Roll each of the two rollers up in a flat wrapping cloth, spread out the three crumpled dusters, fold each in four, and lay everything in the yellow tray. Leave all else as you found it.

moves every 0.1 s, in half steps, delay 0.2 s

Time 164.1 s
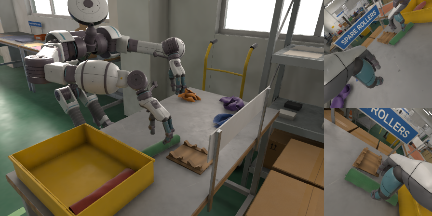C525 R493636469500600500570500429070t521513653i530603655m506603655e359573502 L515617559500600500455500589030t521467653i529417655m506417655e516592693

hold
R500506500
R500514500
R498522502
R498528502
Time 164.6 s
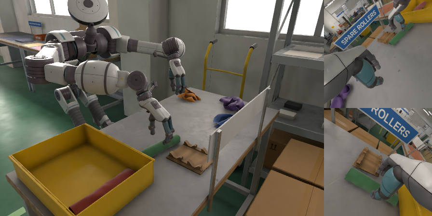C525 R493637469500600500570500429070t521513653i530603655m506603655e359573502 L515617559500600500455500589030t521467653i529417655m506417655e516592693

R498532502e500508500
R496534499e500506500
R498530500
R498528502
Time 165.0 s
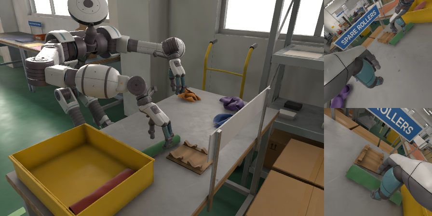C525 R493642469500600500570500429070t521513653i530603655m506603655e359575502 L515617559500600500455500589030t521467653i529417655m506417655e516592693

R498520502
R498512500
R500506500
hold
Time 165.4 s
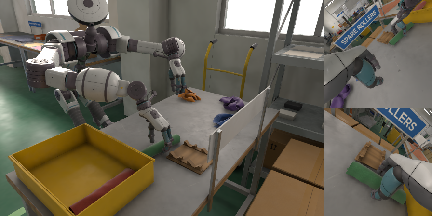C525 R492647469500600500570500429070t521513653i530603655m506603655e359577502 L515617559500600500455500589030t521467653i529417655m506417655e516592693

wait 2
Rt500503500i500497500m500496500
Rt500505500i500495500m500495500
Ri500495500m500495500
Rt500504500i500495500m500495500
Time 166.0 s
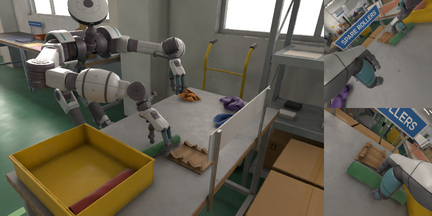C525 R492648469500600500570500429069t521513653i530603655m506602655e359578502 L515617559500600500455500589030t521467653i529417655m506417655e516592693

Rt500504500i500495500m500495500
Rt500504500i500495500m500495500
Rt500504500i500495500m500495500
Rt500504500i500495500m500495500
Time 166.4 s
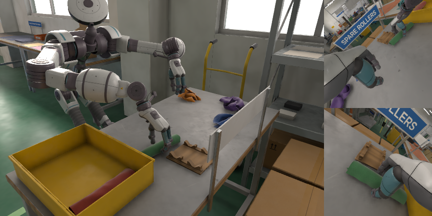C525 R492648469500600500570500429056t522519653i530596655m506595655e359578502 L515617559500600500455500589030t521467653i529417655m506417655e516592693

Rt500504500i500495500m500495500
Rt500504500i500495500m500495500
Rt500504500i500495500m500495500
Rt500505500i500495500m499494500
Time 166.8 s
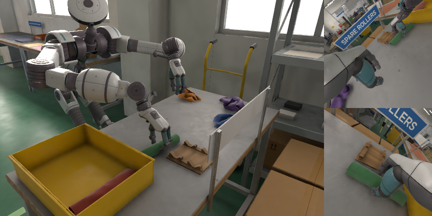C525 R492648469500600500570500429045t522524653i530590655m506589655e359578502 L515617559500600500455500589030t521467653i529417655m506417655e516592693

Rt499505500i500494500m499494500
Rt499506500i500494500m500494500
Rt500502499i500493499m500493499
Rt500504499i500497499m500497499
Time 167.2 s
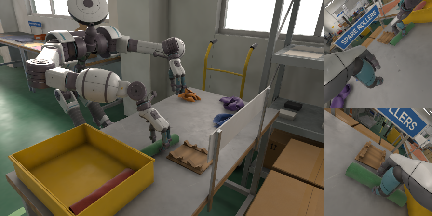C525 R493648469500600500570500429038t522526654i530585655m505584655e359578502 L515617559500600500455500589030t521467653i529417655m506417655e516592693

Rt501514498i500492498m500494498
Rt502524495i500487496m501492497
Rt502530493i500483495m501490496
hold
hold
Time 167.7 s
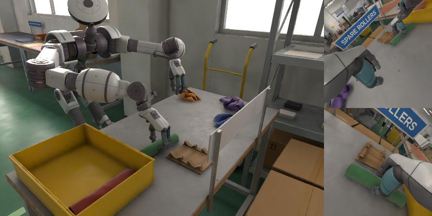C525 R492648469500600500570500429036t522526654i530582655m506582655e359578502 L515617559500600500455500589030t521467653i529417655m506417655e516592693

R500502498
hold
R502500498
R503502496
hold
R502500498
hold
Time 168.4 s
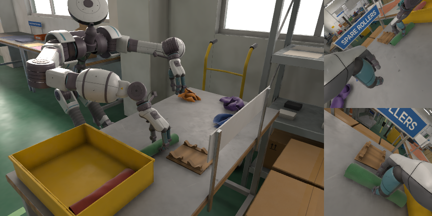C525 R493648469500600500570500429036t522526654i530582655m506582655e360578502 L515617559500600500455500589030t521467653i529417655m506417655e516592693

R502502498
R502502498
R502500498
R502500498
hold
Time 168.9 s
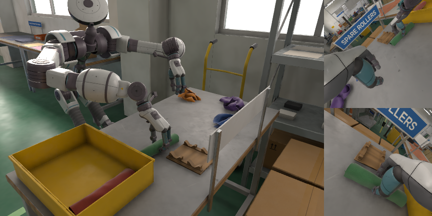C525 R493648469500600500570500429036t522526654i530582655m506582655e360578503 L515617559500600500455500589030t521467653i529417655m506417655e516592693

R502502498
hold
hold
hold
hold
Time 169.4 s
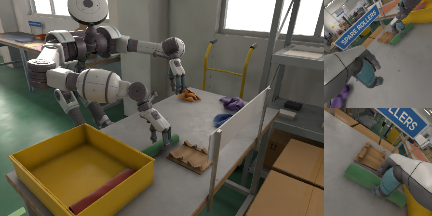C525 R493648468500600500570500429036t522526654i530582655m506582655e361578503 L515617559500600500455500589030t521467653i529417655m506417655e516592693

R500484500
R500464500500498500500
R500440500e492472499
R498422502500496500500e490466499
R494408501500496500500e488462498
R490406499500496500500e488462498
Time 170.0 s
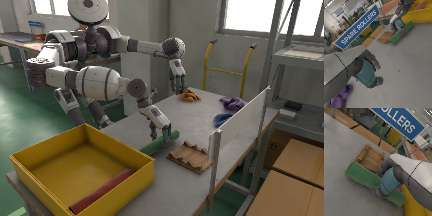C525 R493644468500600500571500429036t522526654i530582655m506582655e360575502 L515617559500600500455500589030t521467653i529417655m506417655e516592693

R485408494500496500500e480460499
R475412489500494500500e478466497
R463424477500494500500e468472496
R448440465500496500500e456482494
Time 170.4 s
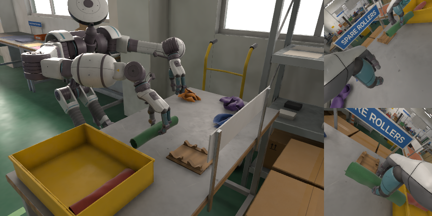C525 R491623468500600500573500432036t522526654i530582655m506582655e357568502 L515617559500600500455500590030t521467653i529417655m506417655e516591693

R438462449500496500500e450492493
R433484442e446498495
R432498438498498500500e446506495
R434496438498498498500e448508495
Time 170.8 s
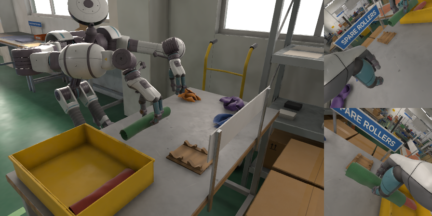C525 R482611461501600500575499434036t522526654i530582655m506582655e348564501 L515617559500600500455500589030t521467653i529417655m506417655e516592693

R432502438e450508497
R434498438e452506499
R434494438498498498500e458506498
R432500438e458508500
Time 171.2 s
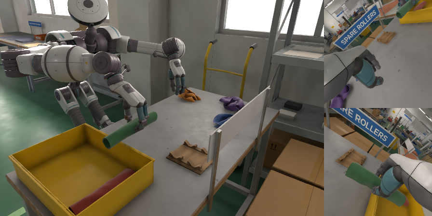C525 R470611449501600499576498435036t522526654i530582655m506582655e337565499 L515617559500600500455500589030t521467653i529417655m506417655e516592693

R432496438e462506501
R432500440498498500500e461506503
R432500438e467508502
R434496438498498498500e469506502
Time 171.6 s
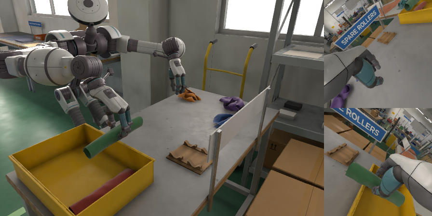C525 R456611435503600498577497436036t522526654i530582655m506582655e328567499 L515617559500600500455500589030t521467653i529417655m506417655e516591693

R434502438t502526493i499483495m500493498e473508502
R435510441498498498500i500494499m500496500e471510504
R450528455496498497500i500495499m500497500
R469532474496500497500t499486506i500508504m499503503
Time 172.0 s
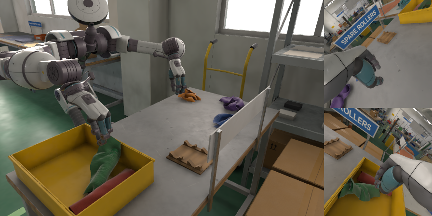C525 R441611421504600497578495437000t523552648i530567651m506572652e322568499 L515617559500600500455500589030t521467653i529417655m506417655e516592693

R489522490t499490505i500505503m499501502
Rt499495504i500502503m500499502
Rt500504501i500497501m500496501
Rt500506500i500495500m500495500
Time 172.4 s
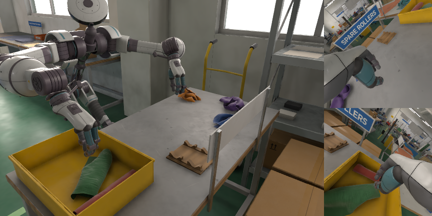C525 R433616414506600496578493438009t522543652i530572654m506572654e318571500 L515617559500600500455500589030t521467653i529417655m506417655e516592693

Rt500506500i500493500m500494500
Rt500505500
Rt500506498i500494498m500497499
Rt501514496i500490496m500495498
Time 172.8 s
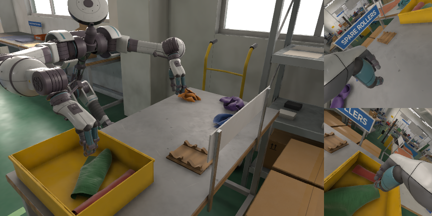C525 R434616414505600496578493438000t521548653i530568655m506566655e318571500 L515617559500600500455500589030t521467653i529417655m506417655e516591693

Rt501510497i500493497m500497499
Rt501506498i499495498m500499499
Rt500500499i500499499m500501500
hold
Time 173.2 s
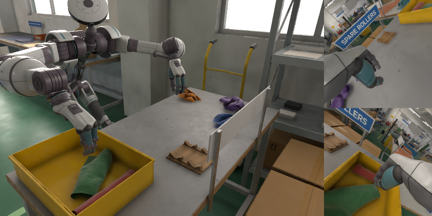C525 R434616414505600496578493438000t521552653i530565655m506562654e318571500 L515617559500600500455500589030t521467653i529417655m506417655e516591693

Rt500502499i500497499
Ri500498500m500501501
R500502502500498500500t500491502i500509502m500512502
R499504504500494500500t500473502i501532503m500526502
R501506506500490500500t501466501i500537500m500537500
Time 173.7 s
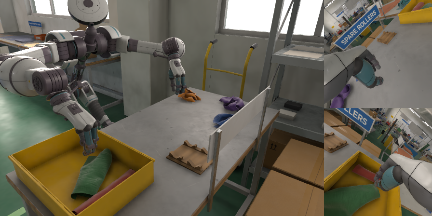C525 R434616414505600496578493438000t521551652i530565655m506563654e318571500 L515617559500600500455500589030t521467653i529417655m506417655e516591693

R501506506502488502500t500469499i499524498m500527499
R501508508502488502500t500483499i499512497m500516499
R501508508500488502500
R501508508500486502500
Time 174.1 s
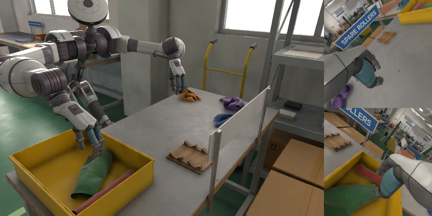C525 R434617415505600497582494444066t521515654i530601656m505601655e318572500 L515617559500600500455500589030t521467653i529417655m506417655e516591693

R501506508502486502500
R503508508502486500500
R503508508502486500500
R501508510502486502500
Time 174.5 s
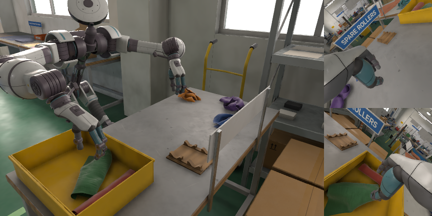C525 R434618417504600497588495452074t521510654i530605655m505605655e319573500 L515617559500600500455500589030t521467653i529417655m506417655e516591693

R501508510502486502500
R501508508500486502500
R503508508500486502500
R501508508502486502500
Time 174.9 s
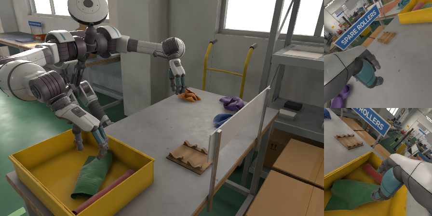C525 R434620419503600498592496461074t521510654i530605655m505605655e320574499 L515617559500600500455500589030t521467653i529417655m506417655e516591693

R501508510502488500500
R501508508502488500500
R501508510502486502500
R501508508502486502500
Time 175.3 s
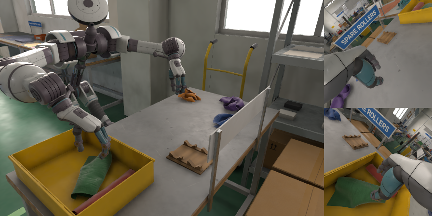C525 R434621421502600499595497469074t521510654i530605655m505605655e321575499 L515617559500600500455500589030t521467653i529417655m506417655e516591693

R501508508500486502500
R501514508500486502500e508500499
R503520508502486502500e510502501
R503528508502490500500e508510499
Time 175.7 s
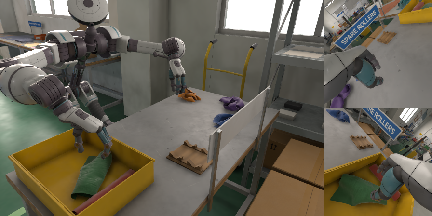C525 R434624423501600499598499480074t521510654i530605655m505605655e323577499 L515617559500600500455500589030t521467653i529417655m506417655e516591693

R501534506502492500500e504514501
R500532502
R500526500
R500518500
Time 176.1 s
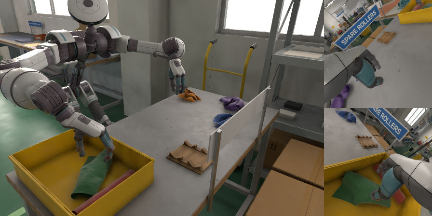C525 R435630424500600500599500487074t521510654i530605655m505605655e324578499 L515617559500600500455500589030t521467653i529417655m506417655e516591693

R500514500
hold
hold
hold
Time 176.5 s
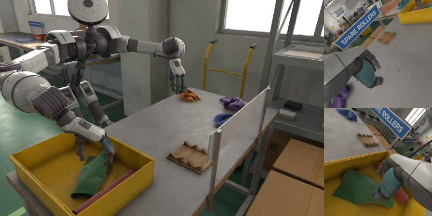C525 R435633424500600500599500487074t521510654i530605655m505605655e325580499 L515617559500600500455500589030t521467653i529417655m506417655e516591693

R496502499t500499500i500502500m500502500
R494506497t500495500i500505500m500506500
R493510495t500492500i500509500m500509500
R491512495t500492500i500508500m500508500
R491512495
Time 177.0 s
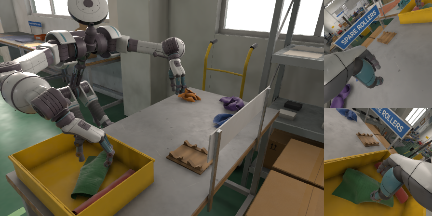C525 R434634424500600500599500487081t521508654i530609655m505609655e324580499 L515617559500600500455500589030t521467653i529417655m506417655e516591693

R491510495
R492508497
R494506497
hold
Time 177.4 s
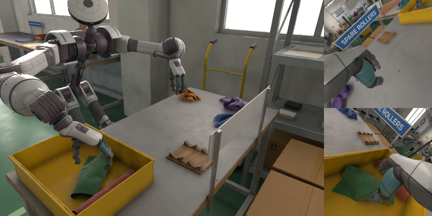C525 R432636423500600500599500487094t521501654i530615655m505615655e324581499 L515617559500600500455500589030t521467653i529417655m506417655e516591693

hold
hold
R500506500
R500514500
R500522500
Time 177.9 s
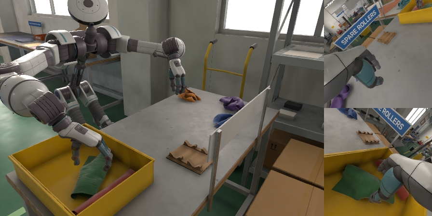C525 R432637423500600500599500487094t521501654i530615655m505615655e323582499 L515617559500600500455500589030t521467653i529417655m506417655e516591693

R500526500
R500530500
R500532500
R500532500
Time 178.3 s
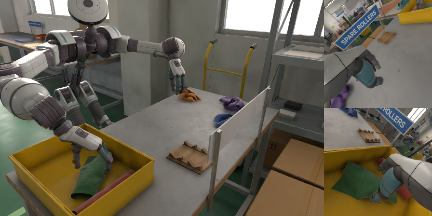C525 R432642423500600500599500487094t521501654i530615655m505615655e324583499 L515617559500600500455500589030t521467653i529417655m506417655e516591693

R500526500e502504500
R500518500e500498500
R500510500
R498506500
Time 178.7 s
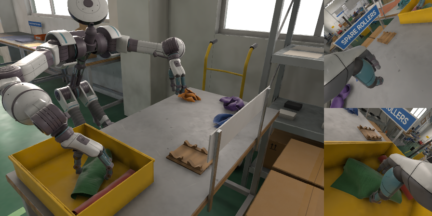C525 R432648423500600500599500487094t521501654i530615655m505615655e324586500 L515617559500600500455500589030t521467653i529417655m506417655e516591693

hold
hold
hold
R502500500i500498500m500499500
Rt500503500i500495500m500495500
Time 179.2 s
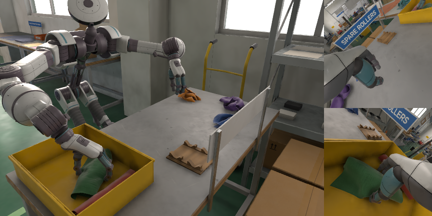C525 R431649422500600500599500487094t521501654i530615655m505615655e324586500 L515617559500600500455500589030t521467653i529417655m506417655e516592693

R504500501
Rt500503500i500495500m500495500
R502500500t500503500i500495500m500495500
R502500498t500503500i500495500m500495500
Rt500503500i500495500m500495500
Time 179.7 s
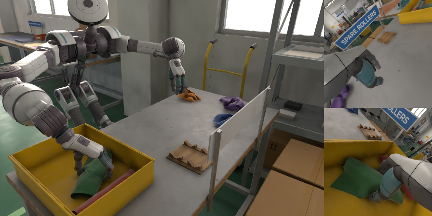C525 R432649423500600500599500487086t521503654i530610655m505610655e325586500 L515617559500600500455500589030t521467653i529417655m506417655e516592693

R502500500t500503500i500495500m500495500
R502500500t500503500i500495500m500495500
Rt500503500i500495500m500495500
R502500498t500504500i500495500m500494500
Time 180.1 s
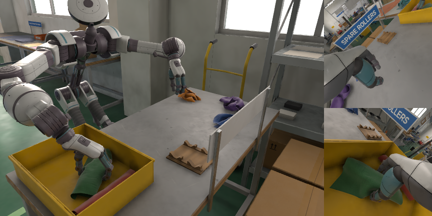C525 R432649422500600500599500487076t521507654i530603655m505604655e325586500 L515617559500600500455500589030t521467653i529417655m506417655e516592693

R504500499t500504500i500495500m500494500
Rt500504500i500495500m500494500
Rt500504500i500495500m500494500
R502500500t500504500i500495500m500494500
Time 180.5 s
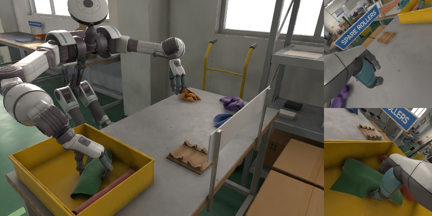C525 R433649422500600500599500487065t521511654i530597655m505596655e326586500 L515617559500600500455500589030t521467653i529417655m506417655e516592693

Rt500505500i500495500m500494500
R504500501t500505500i500495500m500494500
Rt500506500i500495500m500494500
Rt500506500i500495500m500494500
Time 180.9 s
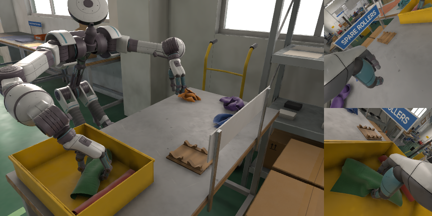C525 R433649422500600500599500487055t521515654i530591655m506590655e326586499 L515617559500600500455500589030t521467653i529417655m506417655e516592693

R502500498t500506500i500495500m500494500
Rt500506500i500495500m500494500
R504500501t500506500i500495500m500494500
Rt500507500i500494500m500493499
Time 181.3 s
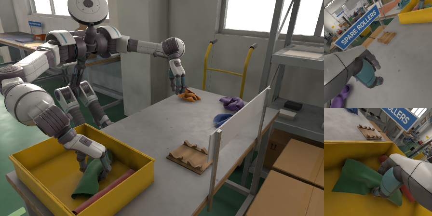C525 R434649422500600500599500487040t521522654i530584655m506581655e327586499 L515617559500600500455500589030t521467653i529417655m506417655e516592693

R502500500t500503500i500494500m500492499
Ri500493499m500497498
Ri500492499
R500502500t501508499i500497499m501496498
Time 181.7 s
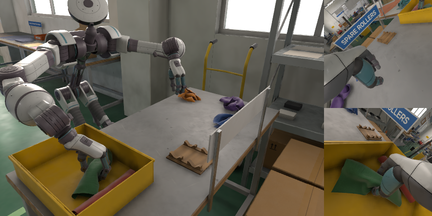C525 R434649422500600500599500487036t521522654i530579655m505578656e327586499 L515617559500600500455500589030t521467653i529417655m506417655e516592693

Rt501519497i500491497m501492498
R500500500t502530493i499484494m501489496
R498496498t503537490i499479492m501486494
R498490498
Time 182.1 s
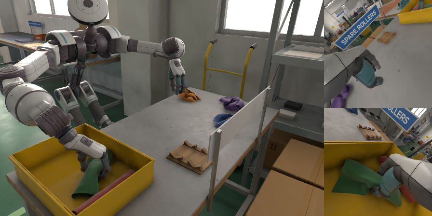C525 R434649422500600500599500487035t521522654i530578655m506577656e327586499 L515617559500600500455500589030t521467653i529417655m506417655e516592693

R496480497500502500500
R494472497500504500500
R491468495500506500500i500478492
R491470495500508500500
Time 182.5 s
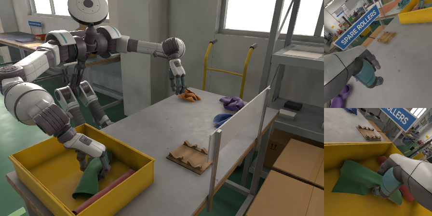C525 R434647422500600500599500486034t520523654i530578655m506577656e327585499 L515617559500600500455500589030t521467653i529417655m506417655e516592693

R489470492500508502500t504537490i499478492
R489470492500508502500
R489470492500510500500
R489470492500510500500
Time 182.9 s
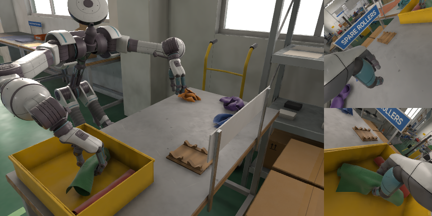C525 R432641420500600500598500481034t520523654i530578655m506577656e325583499 L515617559500600500455500589030t521467653i529417655m506417655e516592693

R491474495500510500500
R493478495500508500500
R495484495500506500500
R497486495500504500500
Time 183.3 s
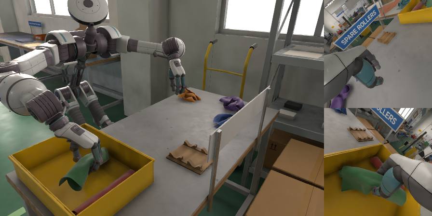C525 R430636419500600500597500474034t519523654i530578655m506577655e322581499 L515617559500600500455500589030t521467653i529417655m506417655e516592693

hold
hold
hold
hold
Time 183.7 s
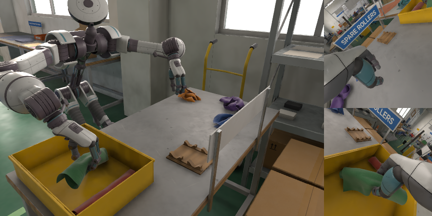C525 R429634418500600500596500472034t519523654i530578655m506577655e321580499 L515617559500600500455500589030t521467653i529417655m506417655e516592693

hold
hold
hold
hold
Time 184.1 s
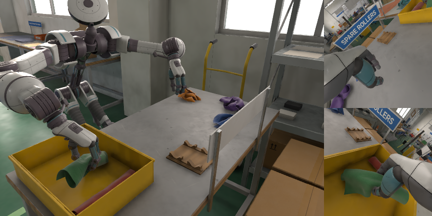C525 R429634418500600500596500472034t519523654i530578655m506577655e321580499 L515617559500600500455500589030t521467653i529417655m506417655e516592693

hold
hold
hold
hold
